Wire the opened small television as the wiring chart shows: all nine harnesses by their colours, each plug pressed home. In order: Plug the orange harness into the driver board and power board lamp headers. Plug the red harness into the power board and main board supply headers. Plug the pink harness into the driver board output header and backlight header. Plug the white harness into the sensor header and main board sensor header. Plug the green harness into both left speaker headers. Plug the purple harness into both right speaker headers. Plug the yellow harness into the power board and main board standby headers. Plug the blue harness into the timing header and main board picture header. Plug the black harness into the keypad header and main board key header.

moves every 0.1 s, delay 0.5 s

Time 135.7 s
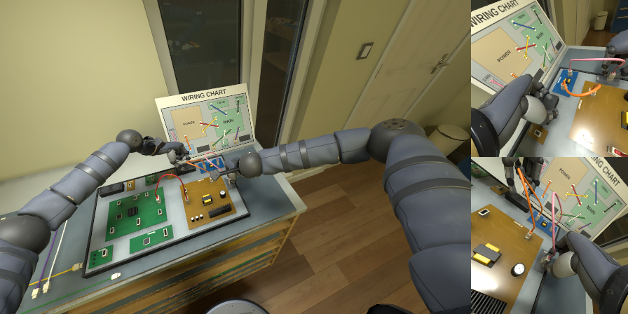C546 R497640357495600501463497593000t515537624i516560626m506545563r490543556l478542551e582560320 L450634371534593485460500408013t515473625i515434625m506456574r490460566l478461560e394591282

R499506500498498499500l500500499
R500506501497497499500
hold
hold
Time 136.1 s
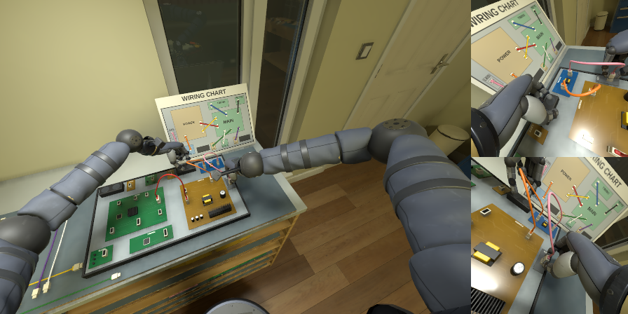C546 R497640357493600504464493593000t516538624i517559626m506545563r490543556l478542551e583563319 L450633371534593485460500408013t515473625i515434625m506456574r490460566l478461560e394591283

hold
R498504500t504522491i504477491
R497503500t501509497i501491497
R497501500t500499500i501501500
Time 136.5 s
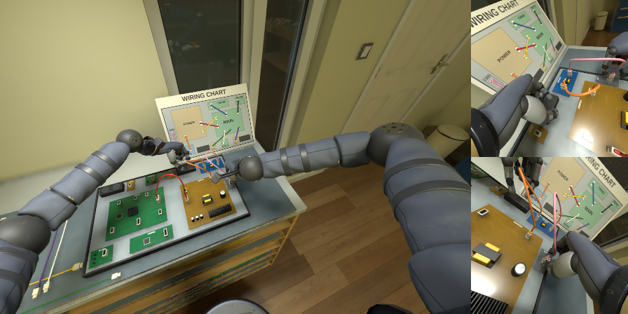C546 R497641357493600505464493593000t515538624i516559626m506545563r490543556l478542551e583563320 L450633371534593485460500408013t515473625i515434625m506456574r490460566l478461560e394592283

R497501500499500500500t500498500i500502500
R497501500t500497500i500503500
R498499501t501497500i500504500
R500496500t501496500i500502500m500500503r500498503l500499501
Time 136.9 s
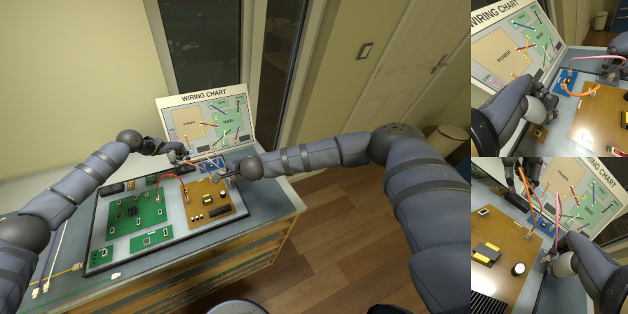C546 R497641357493600505464493593000t515537624i515560626m506545563r490543556l478542551e583562320 L450633371534593485460500408013t515473625i515434625m506456574r490460566l478461560e394592283

R500494500t501496500m500498507r500498506l501498505
R500495500t500498500m500497506r500498506l500499504
Ri499499500m500499506r500500503l501499506
Rm500501504r500500502
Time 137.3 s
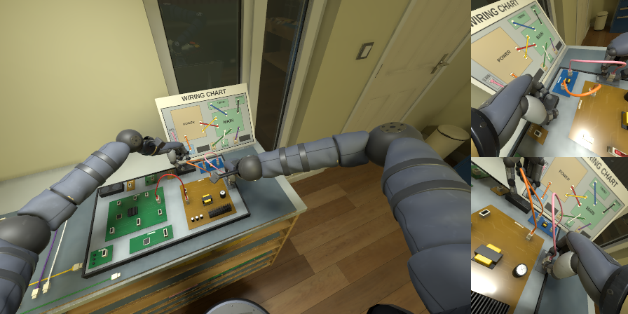C546 R496641356493600504464494593006t514533624i516563626m506545563r490543556l478542551e582562319 L450634371534593485460500408013t515473625i515434625m506456574r490460566l478461560e394591282

Rt500504500i500494500m500501504r500500504l501499504
R501500500t500505500i501493500l500500502
Rt500503500i501493500
Rt500499500i501493500
